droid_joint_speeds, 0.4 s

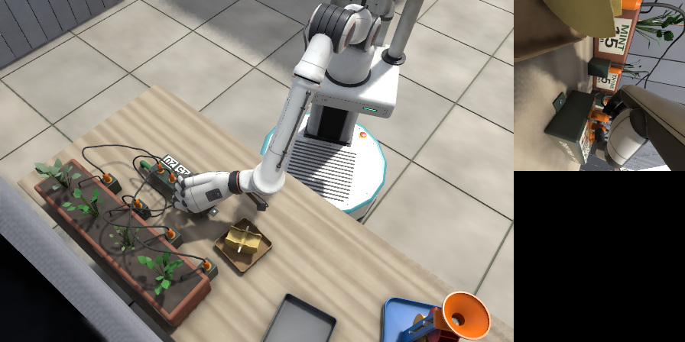R joints 14 51 86 -112 68 45, 660 -407 66, -43 -77 -48, 86 -51 5, 0, tips 22 51 154, 26 79 157, 9 65 88, -14 62 79, -31 59 72. Torso joints 475. Base. Camera 1199 -40 1086, -53 -13 -83, -26 96 1

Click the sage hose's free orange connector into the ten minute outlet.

[0.00, -0.02, 0.00, 0.01, 0.00, -0.02, 1.00, 0.000, 0.000, 0.000, -0.001, 0.002, 0.003, 0.000, 0.000, 0.000, 0.000, 0.000, 0.000, 0.000, 0.000, 0.000, 0.002, 0.000, 0.000, 0.000]
